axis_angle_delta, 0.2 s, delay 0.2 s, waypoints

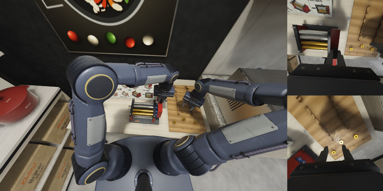R 346 -332 1002, 0 0 -100, -64 -77 0, 46. L 364 -137 1076, 0 0 -100, -14 -99 0, 12. Base. Head -3 55. Camera 44 -6 1596, 57 -3 -82, -6 -100 0

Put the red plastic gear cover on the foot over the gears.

right position: 0.0 0.1 0.0
left position: -0.1 0.4 -4.2; rotation: 0.91 0.40 0.10 0.1; gripper: 0.0
base: 0.0 0.0 0.0
head: 0.1 0.0
